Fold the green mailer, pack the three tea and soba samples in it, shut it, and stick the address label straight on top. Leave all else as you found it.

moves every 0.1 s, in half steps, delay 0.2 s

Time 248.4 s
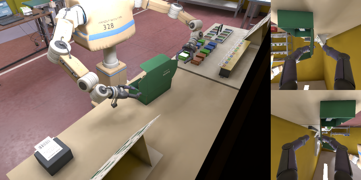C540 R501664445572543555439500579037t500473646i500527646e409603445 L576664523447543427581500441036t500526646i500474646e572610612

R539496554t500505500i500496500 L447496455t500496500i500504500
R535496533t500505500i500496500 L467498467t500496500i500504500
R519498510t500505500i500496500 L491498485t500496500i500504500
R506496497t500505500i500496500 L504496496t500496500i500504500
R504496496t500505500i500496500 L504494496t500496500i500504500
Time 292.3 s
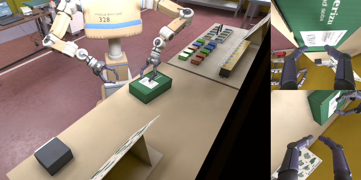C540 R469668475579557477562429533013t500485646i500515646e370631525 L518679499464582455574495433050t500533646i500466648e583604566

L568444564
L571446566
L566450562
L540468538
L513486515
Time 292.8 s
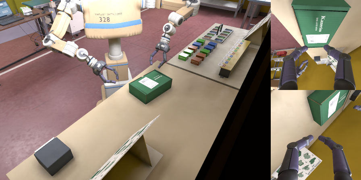C540 R469667476579557477562429533013t500485646i500515646e370631525 L535663515464582455574495433046t500531646i500469647e596594586

hold
hold
hold
L498496504
hold
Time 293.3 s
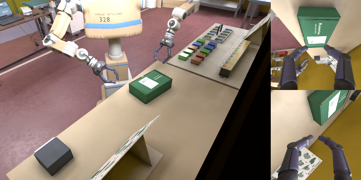C540 R469668475579557477562429533013t500485646i500515646e370631525 L540660519464582455574495433045t500531646i500469646e598593593

hold
hold
hold
hold
hold
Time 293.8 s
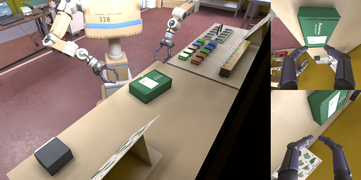C540 R469668476579557477562429533013t500485646i500515646e370631525 L540659520464582455574495433045t500531646i500469646e598592594

hold
hold
hold
hold
hold
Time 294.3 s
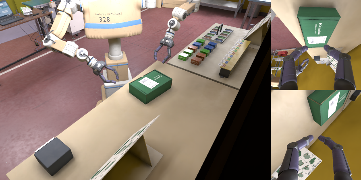C540 R469667476579557477562429533013t500485646i500515646e370631525 L540659520464582455574495432045t500531646i500469646e598592594

done
